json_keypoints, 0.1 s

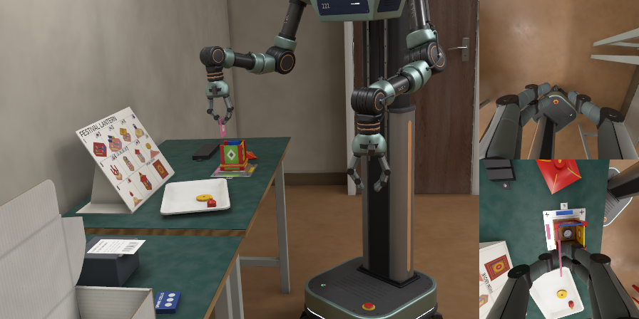R 462 -292 198, -4 4 -100, -64 76 6, 0, tips 0 -6 145, 12 8 146, -12 8 146. L 461 395 93, 1 0 -100, 68 -74 0, 26, tips 0 22 146, 12 -20 146, -12 -20 146. Base. Camera 1592 1356 583, -57 -78 -26, -80 60 -7
{"right": {"points": [467.5, -297.3, 317.4, 468.8, -299.9, 197.0, 455.9, -284.7, 198.2], "thumb": [0.0, -6.5, 145.4], "index": [11.5, 8.1, 146.5], "middle": [-11.5, 8.3, 146.3]}, "left": {"points": [460.4, 395.2, 213.4, 476.5, 378.6, 93.5, 445.6, 412.1, 93.4], "thumb": [0.0, 22.2, 145.6], "index": [11.5, -20.5, 146.5], "middle": [-11.5, -20.5, 146.5]}, "base": [0.0, 0.0, 0.000]}

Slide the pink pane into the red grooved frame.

{"right": {"points": [467.8, -296.7, 307.6, 470.0, -298.3, 187.2, 456.9, -283.3, 188.4], "thumb": [0.0, 8.6, 138.1], "index": [11.5, -4.8, 140.5], "middle": [-11.5, -3.0, 141.4]}, "left": {"points": [460.4, 394.8, 213.7, 476.6, 378.1, 93.7, 445.4, 412.0, 93.6], "thumb": [0.0, 22.5, 145.6], "index": [11.5, -20.8, 146.6], "middle": [-11.5, -20.8, 146.6]}, "base": [-0.1, 0.0, 0.000]}
